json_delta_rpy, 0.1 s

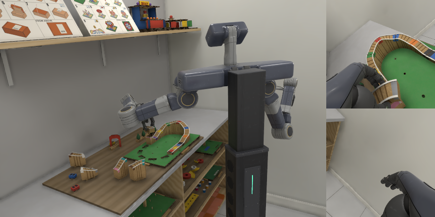R 299 -521 173, 0 0 -100, 83 -56 0, 96, tips 15 -12 123, 21 106 124, 4 106 125, -13 107 122, -28 104 102. L 451 359 140, -10 -7 -99, -56 83 0, 31, tips 15 -23 124, 24 -69 125, 6 -69 125, -10 -42 56, -22 -41 51. Base. Camera -1112 585 725, 94 -20 -28, -23 -97 -8

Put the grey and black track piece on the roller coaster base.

{"left": {"position": {"x": -8.6, "y": -1.0, "z": 0.3}, "rotation": {"roll": 0.0, "pitch": -0.1, "yaw": -4.0}, "grip": 0.17}}
